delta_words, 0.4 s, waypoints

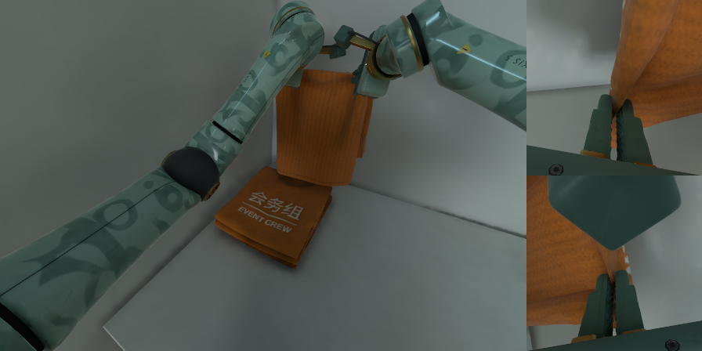R 222 91 525, 6 37 93, 20 -91 36, 5. L 81 91 601, 13 39 91, -21 91 -35, 7. Base. Head 20 36. Camera 507, 0 58 81, 100 0 0

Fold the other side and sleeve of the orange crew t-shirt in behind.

R left 1 away 4 tipaway 1 ccw 1 close 1 L left 1 down 1 away 4 tipaway 0 open 1 B499500500 E500500
